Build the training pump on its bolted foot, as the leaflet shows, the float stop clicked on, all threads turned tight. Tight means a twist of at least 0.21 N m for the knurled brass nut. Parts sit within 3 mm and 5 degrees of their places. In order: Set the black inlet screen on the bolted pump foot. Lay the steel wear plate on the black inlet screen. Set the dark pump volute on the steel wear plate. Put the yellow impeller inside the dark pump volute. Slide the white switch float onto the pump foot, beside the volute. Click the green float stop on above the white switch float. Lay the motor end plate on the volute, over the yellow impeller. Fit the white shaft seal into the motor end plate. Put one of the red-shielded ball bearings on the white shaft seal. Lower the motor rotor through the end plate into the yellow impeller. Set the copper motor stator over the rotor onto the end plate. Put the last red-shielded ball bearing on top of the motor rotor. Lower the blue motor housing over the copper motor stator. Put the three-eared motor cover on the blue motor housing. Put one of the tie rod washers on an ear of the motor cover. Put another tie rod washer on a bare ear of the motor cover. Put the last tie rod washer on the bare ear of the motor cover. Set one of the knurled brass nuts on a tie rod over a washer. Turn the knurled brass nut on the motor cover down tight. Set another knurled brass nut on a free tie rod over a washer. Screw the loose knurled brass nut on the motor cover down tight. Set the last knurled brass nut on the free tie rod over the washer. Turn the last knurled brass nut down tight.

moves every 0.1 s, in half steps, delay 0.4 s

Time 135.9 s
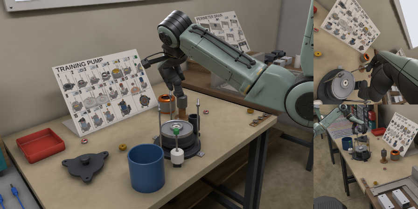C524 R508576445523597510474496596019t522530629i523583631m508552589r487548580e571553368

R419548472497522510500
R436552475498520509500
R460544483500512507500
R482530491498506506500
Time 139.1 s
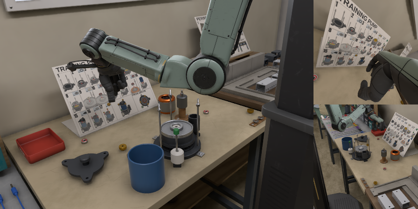C524 R455590471514599501502499600019t522530629i523583631m508552589r487548580e529551410

R435546477500516507500
R429554475501520508500
R428558476500520510500
R432556477500518510500
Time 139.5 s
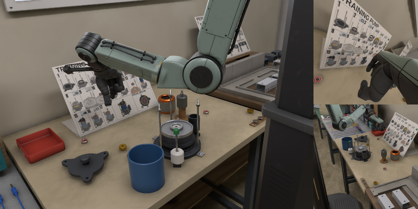C524 R448595469511599500508499600019t522530629i523583631m508552589r487548580e525550411

R435550477500518510500
R444550481501516508500
R458556486501512506500
R474548491499506504500
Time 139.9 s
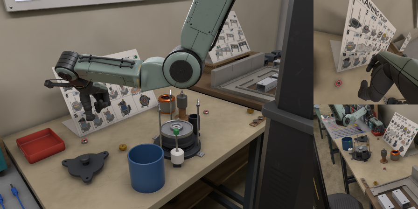C524 R432608463505600499523500597019t522530629i523583631m508552589r487548580e510545412

R491530496499502504500
R500516500
R503510500
R500506500
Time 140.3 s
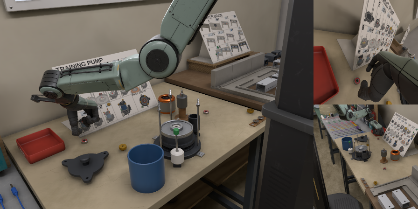C524 R422619460501600500532500595019t522530629i523583631m508552589r487548580e497538413

hold
R500502500
hold
R502500501
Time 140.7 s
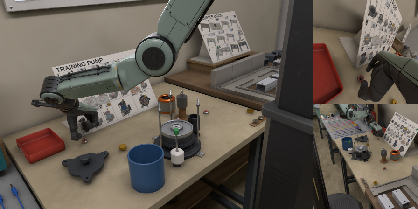C524 R422622460500600499532501595019t522530629i523583631m508552589r487548580e497538413

hold
hold
R500510500
R500522500501500498500
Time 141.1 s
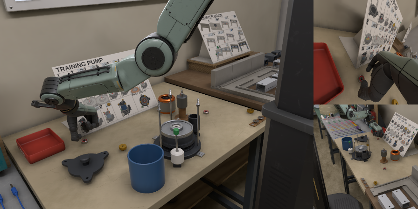C524 R422622460500600499532501595019t522530629i523583631m508552589r487548580e497538413

R500526503
R499522502
R500518500
R501514498
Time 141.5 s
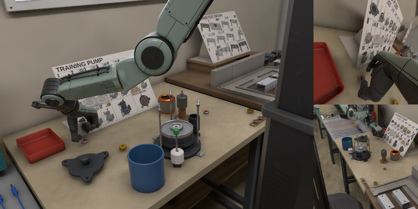C524 R422625460500600500532500595019t522530629i523583631m508552589r487548580e495537413

R500508500
hold
hold
Rt500501500i500499500
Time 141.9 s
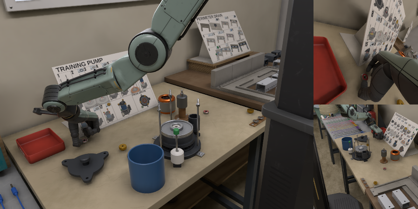C524 R422629460500600500532500595019t522530629i523583631m508552589r487548580e492535414

Rt500505500i500495500
hold
Ri501495500
Ri501495500
Rt500501500i501495500
Rt500502500i501495500
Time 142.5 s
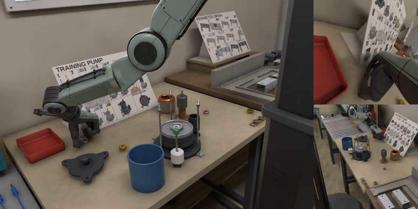C524 R422630460500600500532500595015t522532629i523580631m508552589r487548580e492534414

Rt500501499i500498499
Rt500502498i500497498m500500498r500500498
Rt500504498i500495498m500500496r500500497
R500500500r500500497
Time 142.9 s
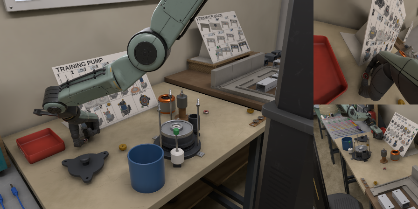C524 R422630460500600500532500595010t522534629i524575631m508552589r487548580e492534414

R500496500m500500497r500501497
R500490500
R500482500t501504498m500500498
R500476500
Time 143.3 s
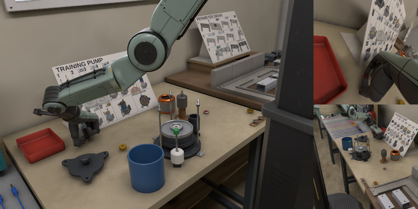C524 R422629460500600500532500595009t522535629i524574631m508552586r487548577e492535414

R500476500t500505498i501494497m500500498r500500498
R500478500
R500484500t500507497i501492496m500500498r500501497
hold
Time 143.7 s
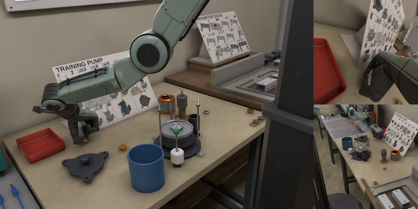C524 R422626460500600500532500595008t523536629i524574631m508553584r487549575e495536414

Rt501508497i502491496m500501497r500501498
Ri502492496m500500497r500501497
Rt500505498i501494497m500500497
R506488505m500501497r500501497
